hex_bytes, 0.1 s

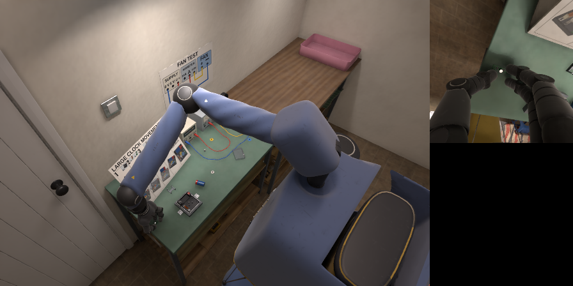R -296 1205 529, 11 99 11, 30 -14 94, 16, tips 0 -20 176, 15 18 178, -15 18 178. Base. Camera 1233, 0 76 65, 100 1 0

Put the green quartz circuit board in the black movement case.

7FE7FB81C800800800E52800800800800800800800800800800800800
